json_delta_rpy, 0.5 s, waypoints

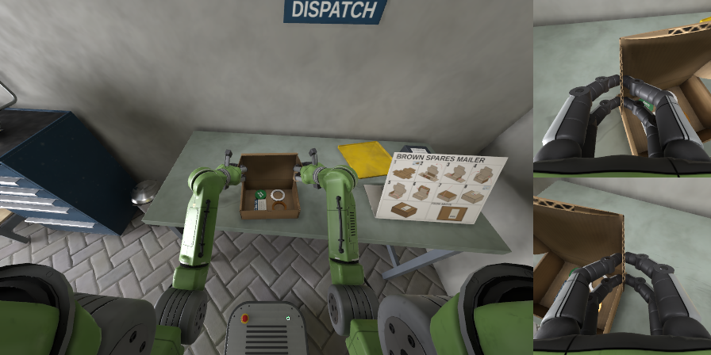R 609 -140 189, 74 27 -62, 34 -94 0, 0, tips 18 -5 146, 18 9 147, -18 8 146, -18 -6 146. L 604 113 188, 76 -22 -62, -28 -96 0, 0, tips 18 5 146, 18 -8 146, -18 -7 147, -18 7 146. Base. Head 0 50. Camera 108 0 734, 64 0 -77, 0 -100 0

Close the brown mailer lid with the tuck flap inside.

{"right": {"position": {"x": 1.1, "y": 4.9, "z": -2.6}, "rotation": {"roll": 0.1, "pitch": 0.1, "yaw": -3.5}, "thumb": {"thumb_x": 0.1, "thumb_y": -1.4, "thumb_z": 0.0}, "index": {"index_x": 0.0, "index_y": 0.8, "index_z": 0.1}, "middle": {"middle_x": 0.0, "middle_y": 0.9, "middle_z": -0.2}, "ring": {"ring_x": 0.0, "ring_y": -0.6, "ring_z": -0.1}}, "left": {"position": {"x": 2.3, "y": -3.3, "z": -2.1}, "rotation": {"roll": 0.1, "pitch": 0.0, "yaw": 1.2}, "thumb": {"thumb_x": 0.1, "thumb_y": 1.2, "thumb_z": 0.1}, "index": {"index_x": 0.0, "index_y": -0.9, "index_z": 0.2}, "middle": {"middle_x": 0.0, "middle_y": -1.0, "middle_z": 0.3}, "ring": {"ring_x": 0.0, "ring_y": 1.0, "ring_z": -0.5}}, "base": {"forward": 0.2, "left": -0.2, "turn_left": 0.0}}
